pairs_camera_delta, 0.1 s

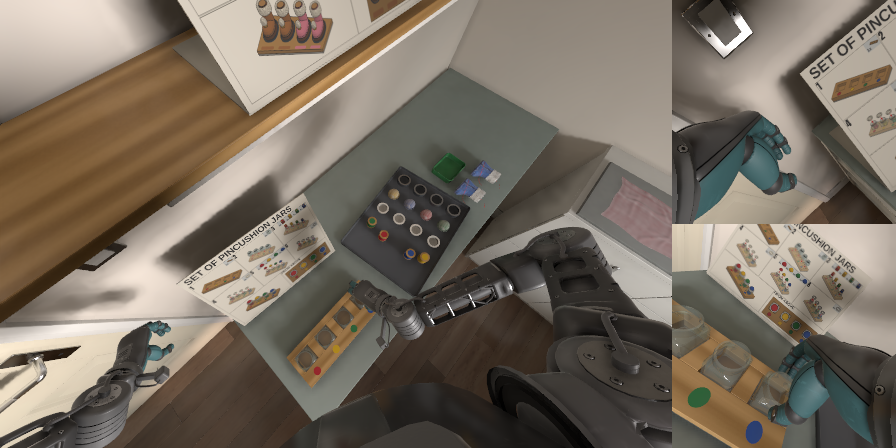R 85 249 756, 0 36 93, -73 -63 25, 50, tips 14 13 124, 24 78 125, 6 78 125, -10 43 56. L -449 305 592, -2 37 93, 58 76 -29, 29, tips 15 -25 124, 24 -69 125, 6 -69 126, -10 -40 66. Base. Head -19 69. Camera 871, 0 -36 -93

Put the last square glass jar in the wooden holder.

R: position x=+0 y=-1 z=-2 grip=+12 thumb thumb_x=+1 thumb_y=-5 thumb_z=+0 index index_x=+0 index_y=+6 index_z=+0 middle middle_x=+0 middle_y=+8 middle_z=+0 ring ring_x=+0 ring_y=-3 ring_z=+6 | L: grip=+1 thumb thumb_x=+0 thumb_y=+0 thumb_z=+0 index index_x=+0 index_y=+0 index_z=+1 middle middle_x=+0 middle_y=+0 middle_z=+0 ring ring_x=+0 ring_y=+0 ring_z=+0 | base forward=+0 left=+0 turn_left=+0.0 | head pan=+0.1 tilt=+0.0
